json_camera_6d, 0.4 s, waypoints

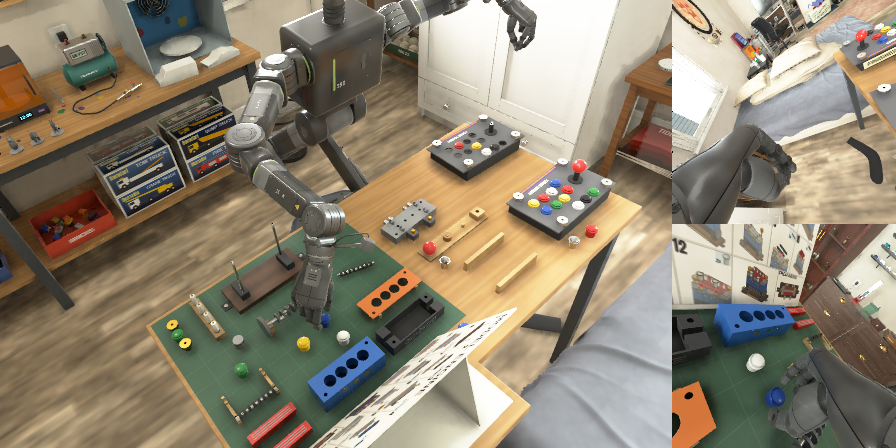R -28 204 1084, 10 70 70, -35 69 -64, 22, tips 15 21 124, 15 72 126, 7 43 74, -10 40 66, -21 39 59. L 569 -558 1535, 10 71 70, -84 -32 44, 0, tips 12 -44 121, 24 -48 125, 6 -53 126, -10 -42 61, -22 -40 55. Base. Camera 1735, -10 -70 -70
{"right": {"position": [-0.028, 0.204, 1.084], "rotation": [0.932, 0.181, -0.315, -0.349, 0.687, -0.637], "gripper": 0.022, "thumb": [0.015, 0.021, 0.124], "index": [0.015, 0.072, 0.126], "middle": [0.007, 0.043, 0.074], "ring": [-0.010, 0.040, 0.066], "little": [-0.021, 0.039, 0.059]}, "left": {"position": [0.569, -0.558, 1.535], "rotation": [-0.536, 0.629, -0.562, -0.838, -0.318, 0.443], "gripper": 0.000, "thumb": [0.012, -0.044, 0.121], "index": [0.024, -0.048, 0.125], "middle": [0.006, -0.053, 0.126], "ring": [-0.010, -0.042, 0.061], "little": [-0.022, -0.040, 0.055]}, "base": [0.000, 0.000, 0.000]}

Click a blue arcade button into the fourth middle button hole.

{"right": {"position": [-0.028, 0.208, 1.088], "rotation": [0.932, 0.181, -0.314, -0.349, 0.687, -0.637], "gripper": 0.022, "thumb": [0.015, 0.021, 0.124], "index": [0.015, 0.072, 0.126], "middle": [0.006, 0.043, 0.073], "ring": [-0.010, 0.040, 0.065], "little": [-0.021, 0.039, 0.059]}, "left": {"position": [0.569, -0.558, 1.535], "rotation": [-0.537, 0.628, -0.563, -0.838, -0.319, 0.443], "gripper": 0.000, "thumb": [0.012, -0.044, 0.122], "index": [0.024, -0.047, 0.125], "middle": [0.006, -0.051, 0.125], "ring": [-0.010, -0.042, 0.061], "little": [-0.021, -0.040, 0.054]}, "base": [0.000, 0.000, 0.000]}
